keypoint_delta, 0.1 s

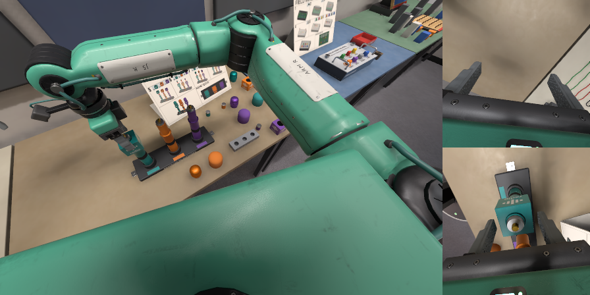R -287 370 250, 1 100 1, -55 0 84, 68. L -553 271 172, 0 100 -1, -58 -1 -82, 110. Base. Camera 568, 0 86 50, 100 0 0

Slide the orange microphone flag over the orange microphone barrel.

R511467512503501495496501504 L500500500 B500500500
